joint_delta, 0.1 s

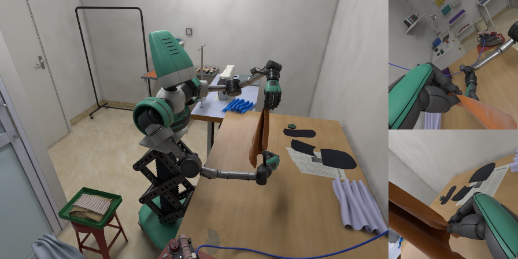R joints 48 9 -23 54 102 -70 -1, 571 30 969, -49 85 -18, 86 50 1, 0, tips 13 43 125, 18 52 126, 4 49 126, -13 47 121, -27 49 109. L joints 89 32 -45 76 104 -88 -34, 536 77 1211, 3 -22 -97, -16 96 -22, 0, tips 15 -43 124, 24 -50 126, 4 -48 126, -13 -47 122, -28 -49 110. Torso joints 275. Base. Camera 613 -1075 1731, -33 80 -51, 93 38 -1

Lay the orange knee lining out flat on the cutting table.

R471553487619457533564500t506535485i502483492m501491496r500500500l500501500 L477533518545508518518500t504472486i495518492m501507496r500500500l500499500 B500500500
